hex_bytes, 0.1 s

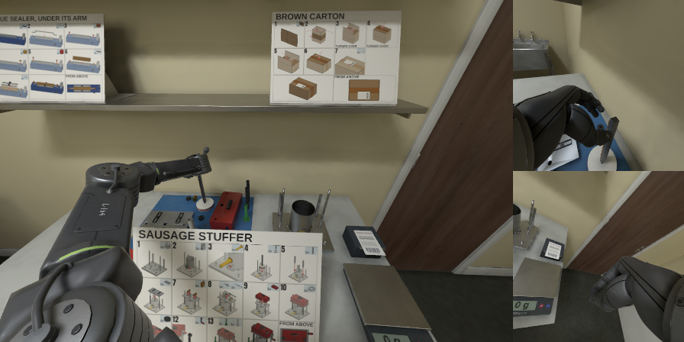R 473 276 117, 0 100 0, 57 0 82, 0, tips 12 32 103, 16 40 105, 5 37 57, -8 34 51, -18 34 46. L -290 447 712, 8 71 70, 99 0 -12, 32, tips 12 -17 105, 20 -61 105, 5 -61 105, -8 -34 56, -18 -32 50. Base. Head 35 32. Camera 709, 0 53 85, 100 0 0

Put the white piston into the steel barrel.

800800800800800800FFF8008008008008008008008008008008008008008008007F87E189D8647FD79B9AF800800800800800800800800800800800800800800800800800800800800
